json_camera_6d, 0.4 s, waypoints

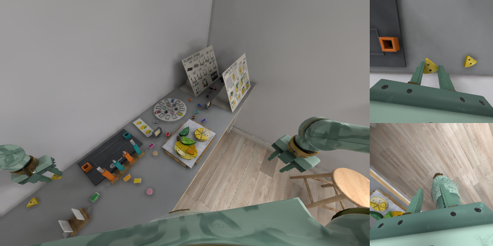R 364 161 486, 1 64 76, 47 67 -57, 42. L -615 251 578, -1 65 76, -74 51 -44, 34. Base. Head -8 50. Camera 668, 0 -64 -77
{"right": {"position": [0.364, 0.161, 0.486], "rotation": [0.885, -0.360, 0.294, 0.465, 0.675, -0.573], "gripper": 0.042}, "left": {"position": [-0.615, 0.251, 0.578], "rotation": [0.675, 0.566, -0.473, -0.738, 0.513, -0.439], "gripper": 0.034}, "base": [0.000, 0.000, 0.000], "head": [-0.141, 0.874]}

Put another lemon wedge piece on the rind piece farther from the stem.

{"right": {"position": [0.364, 0.161, 0.486], "rotation": [0.885, -0.360, 0.295, 0.465, 0.675, -0.573], "gripper": 0.042}, "left": {"position": [-0.544, 0.182, 0.519], "rotation": [0.342, 0.713, -0.612, -0.940, 0.258, -0.224], "gripper": 0.021}, "base": [0.000, 0.000, 0.000], "head": [-0.141, 0.874]}
